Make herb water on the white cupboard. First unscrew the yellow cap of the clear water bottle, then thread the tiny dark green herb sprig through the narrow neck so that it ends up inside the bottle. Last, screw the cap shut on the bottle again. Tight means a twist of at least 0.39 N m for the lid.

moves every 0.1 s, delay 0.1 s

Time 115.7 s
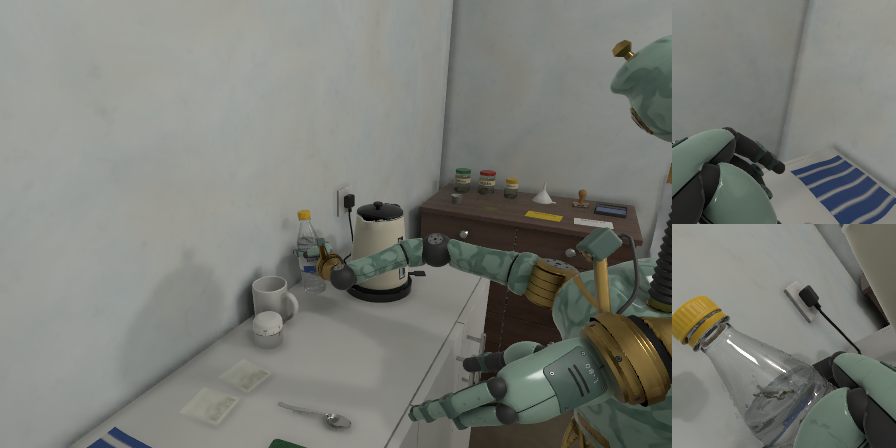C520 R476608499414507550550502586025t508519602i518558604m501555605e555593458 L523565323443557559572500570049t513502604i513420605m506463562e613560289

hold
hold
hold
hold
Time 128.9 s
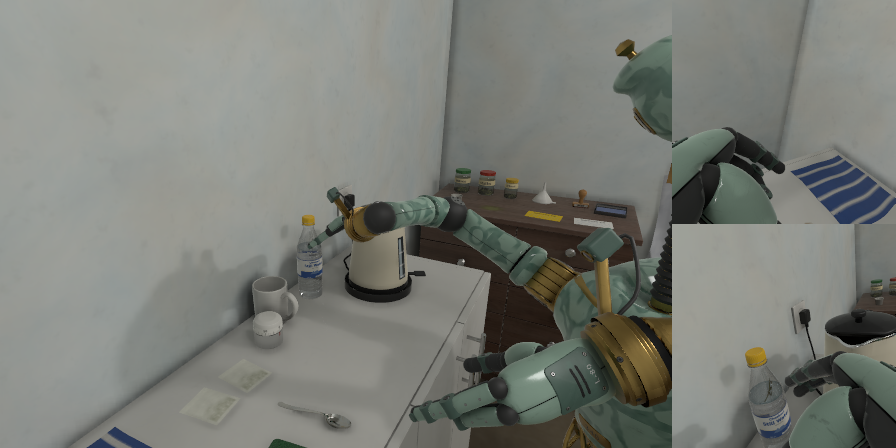C520 R491584457424557531538501593081t513488603i518590603m503591605e558571454 L523565323443557559572500570049t513502604i513420605m506463562e613559289

hold
hold
hold
hold
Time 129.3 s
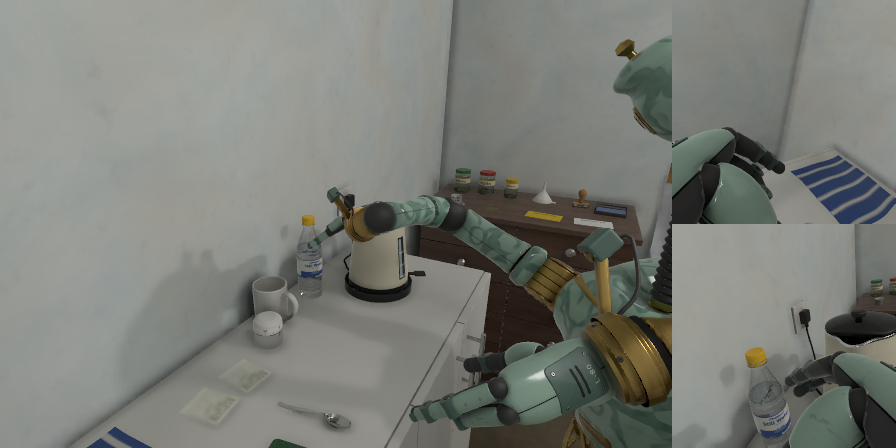C520 R491584457424557531538501593081t513488603i518590603m503591605e558571454 L523565323443557559572500570049t513502604i513420605m506463562e613559289

hold
hold
hold
hold
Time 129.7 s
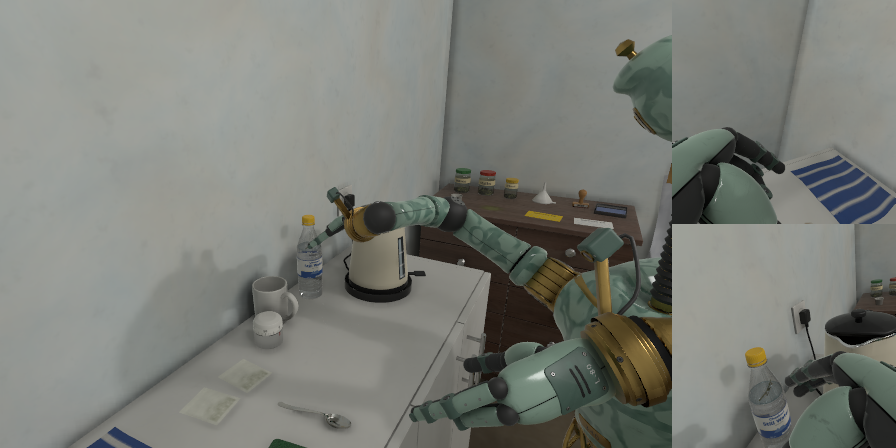C520 R491584457424557531538501593081t513488603i518590603m503591605e558571454 L523565323443557559572500570049t513502604i513420605m506463562e613559289

hold
hold
hold
hold
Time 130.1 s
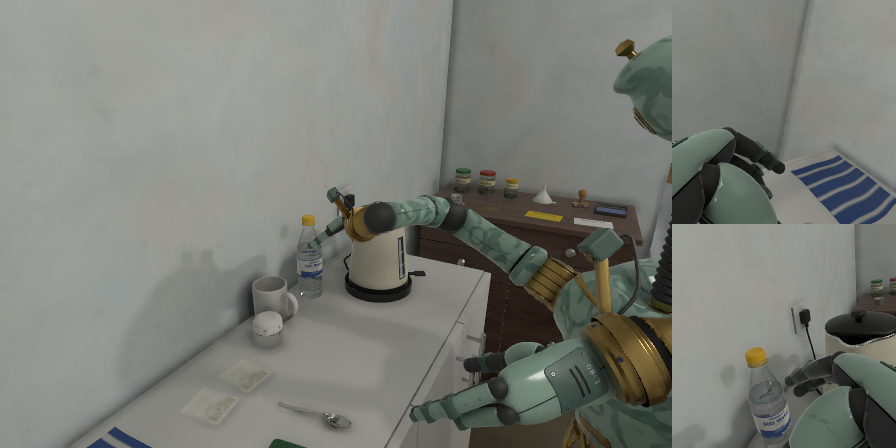C520 R491584457424557531538501593081t513488603i518590603m503591605e558571454 L523565323443557559572500570049t513502604i513420605m506463562e613559289

hold
hold
hold
hold
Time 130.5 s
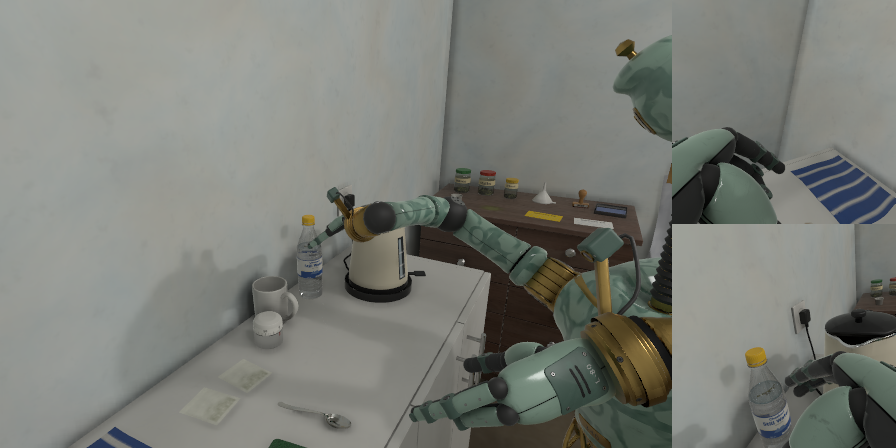C520 R491584457424557531538501593081t513488603i518590603m503591605e558571454 L523565323443557559572500570049t513502604i513420605m506463562e613559289

hold
hold
hold
hold
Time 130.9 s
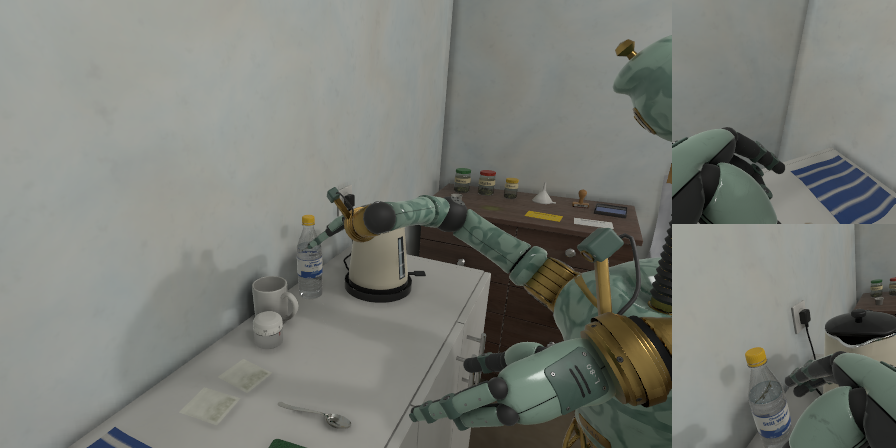C520 R491584457424557531538501593081t513488603i518590603m503591605e558571454 L523565323443557559572500570049t513502604i513420605m506463562e613559289

hold
hold
hold
hold
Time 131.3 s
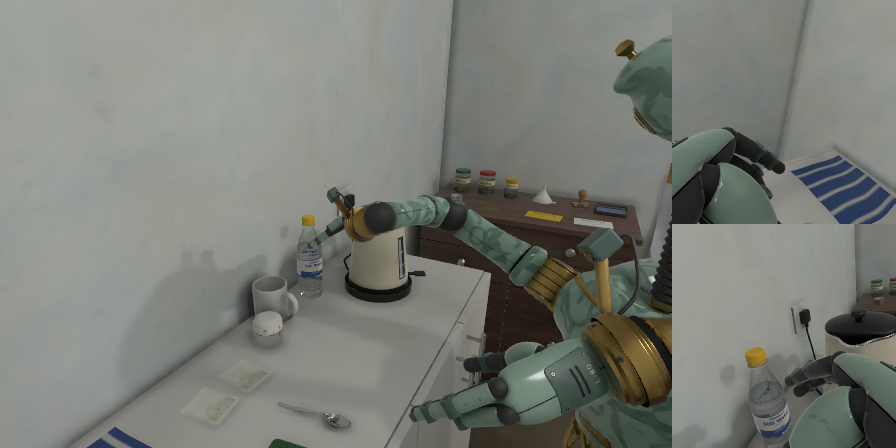C520 R491584457424557531538501593081t513488603i518590603m503591605e558571454 L523565323443557559572500570049t513502604i513420605m506463562e613559289

hold
hold
hold
hold
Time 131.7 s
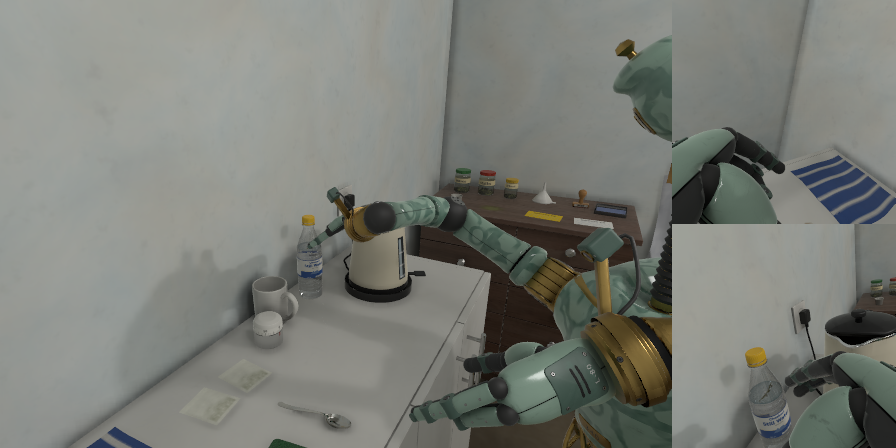C520 R491584457424557531538501593081t513488603i518590603m503591605e558571454 L523565323443557559572500570049t513502604i513420605m506463562e613559289

hold
hold
hold
hold
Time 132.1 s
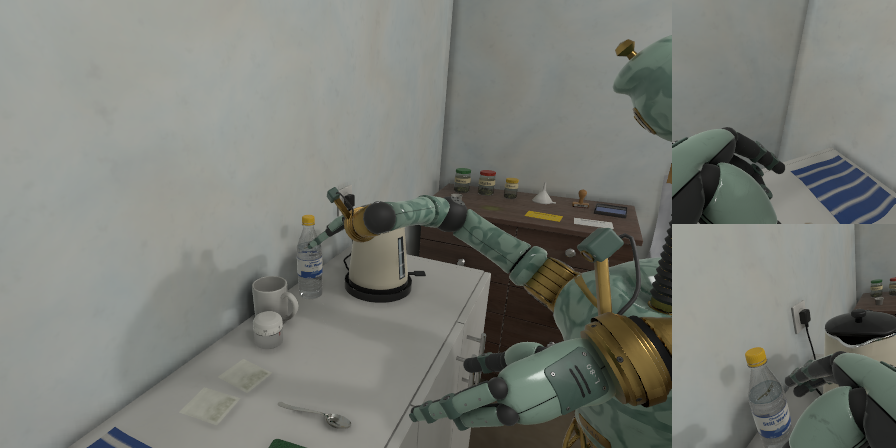C520 R491584457424557531538501593081t513488603i518590603m503591605e558571454 L523565323443557559572500570049t513502604i513420605m506463562e613559289

hold
hold
hold
hold
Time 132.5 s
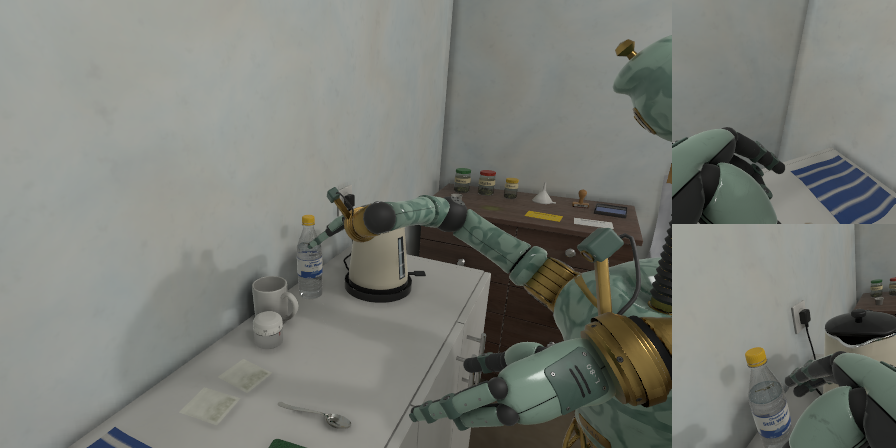C520 R491584457424557531538501593081t513488603i518590603m503591605e558571454 L523565323443557559572500570049t513502604i513420605m506463562e613559289

hold
hold
hold
hold
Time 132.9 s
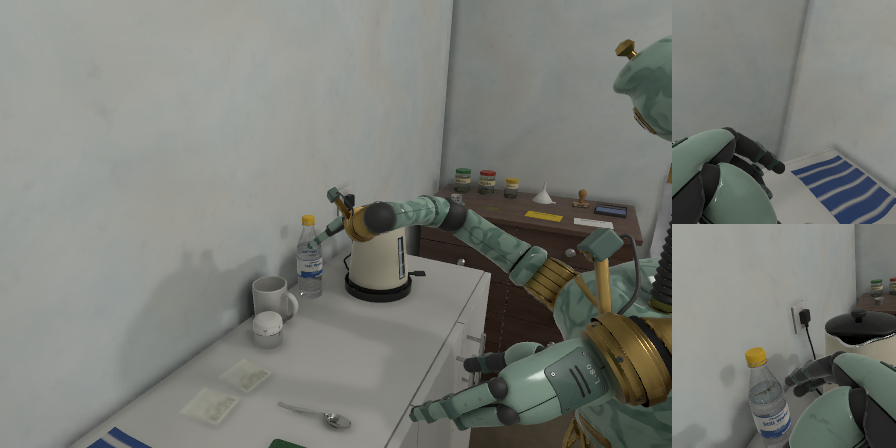C520 R491584457424557531538501593081t513488603i518590603m503591605e558571454 L523565323443557559572500570049t513502604i513420605m506463562e613559289

hold
hold
hold
hold
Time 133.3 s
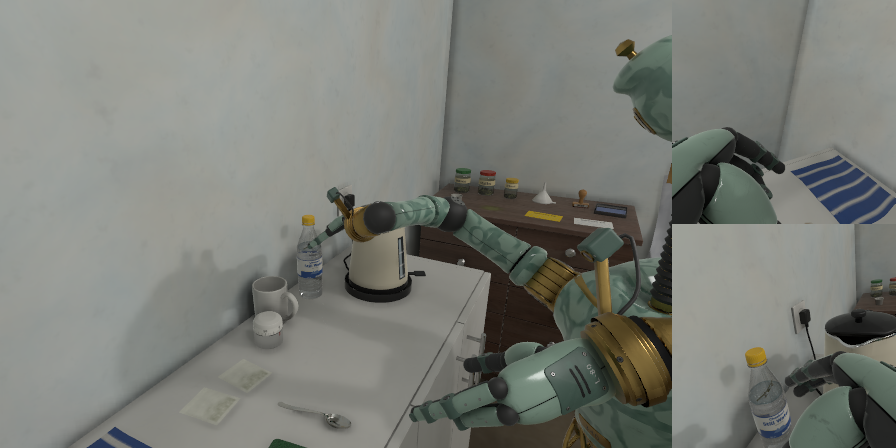C520 R491584457424557531538501593081t513488603i518590603m503591605e558571454 L523565323443557559572500570049t513502604i513420605m506463562e613559289

hold
hold
hold
hold
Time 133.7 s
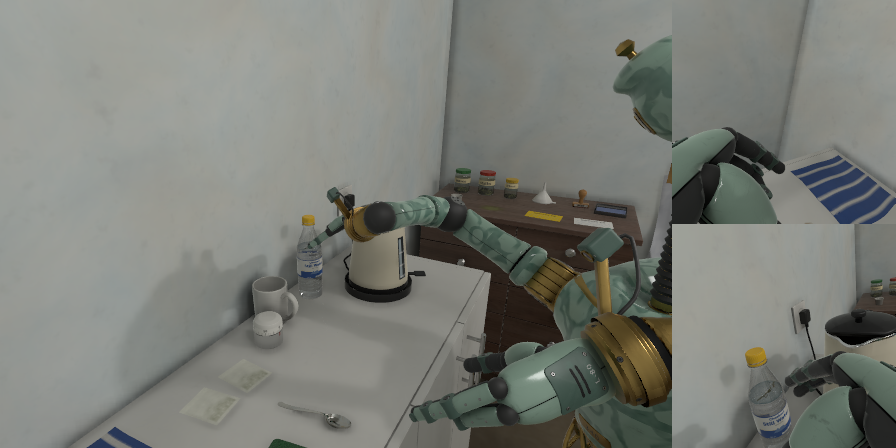C520 R491584457424557531538501593081t513488603i518590603m503591605e558571454 L523565323443557559572500570049t513502604i513420605m506463562e613559289

hold
hold
hold
hold
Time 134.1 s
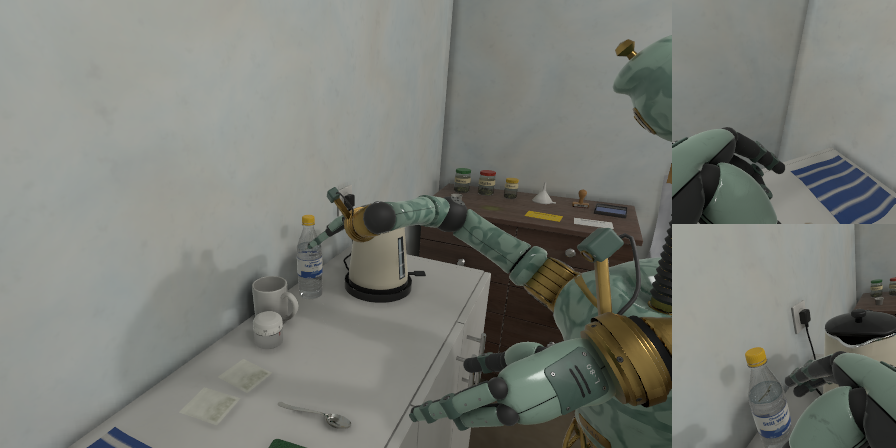C520 R491584457424557531538501593081t513488603i518590603m503591605e558571454 L523565323443557559572500570049t513502604i513420605m506463562e613559289

hold
hold
hold
hold
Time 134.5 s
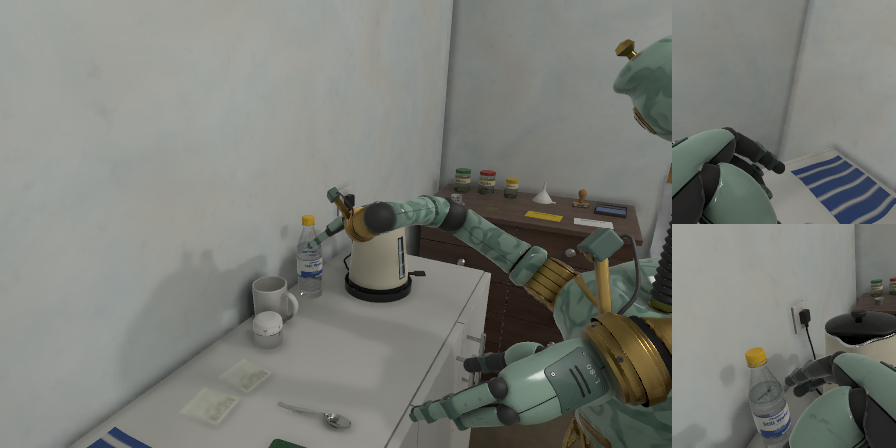C520 R491584457424557531538501593081t513488603i518590603m503591605e558571454 L523565323443557559572500570049t513502604i513420605m506463562e613559289

hold
hold
hold
hold
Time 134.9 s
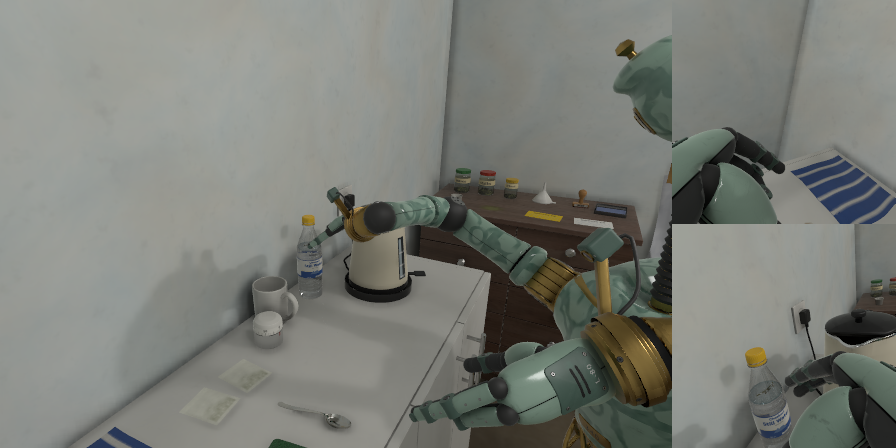C520 R491584457424557531538501593081t513488603i518590603m503591605e558571454 L523565323443557559572500570049t513502604i513420605m506463562e613559289

hold
hold
hold
hold
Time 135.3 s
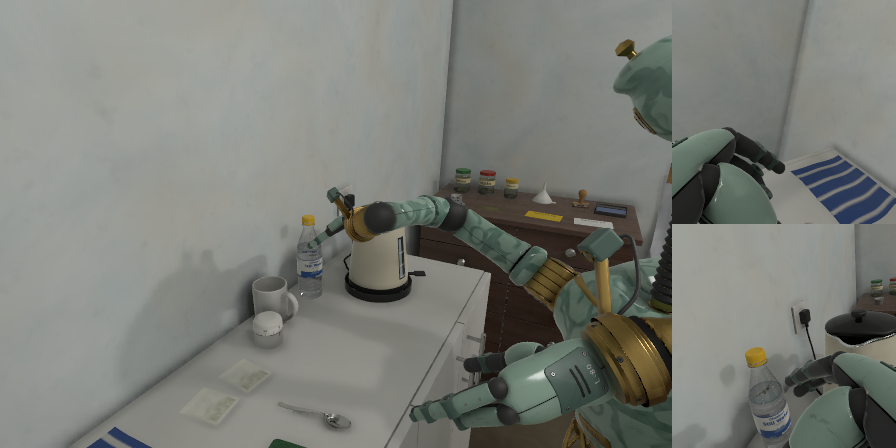C520 R491584457424557531538501593081t513488603i518590603m503591605e558571454 L523565323443557559572500570049t513502604i513420605m506463562e613559289

hold
hold
hold
hold
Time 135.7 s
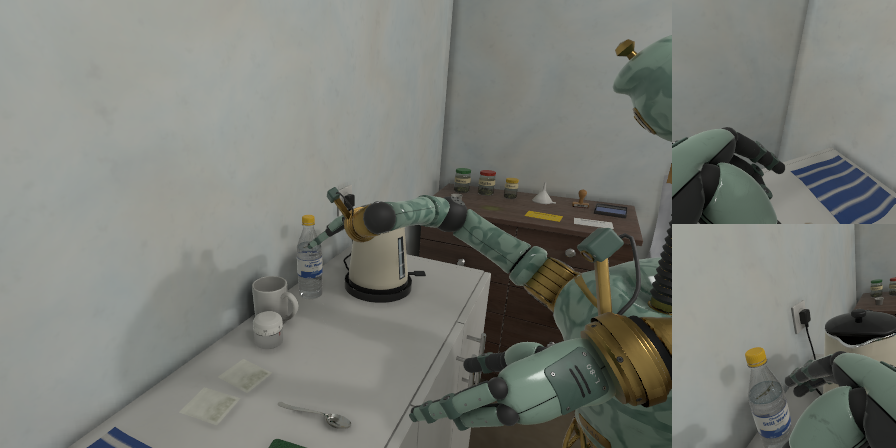C520 R491584457424557531538501593081t513488603i518590603m503591605e558571454 L523565323443557559572500570049t513502604i513420605m506463562e613559289

hold
hold
hold
hold
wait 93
done
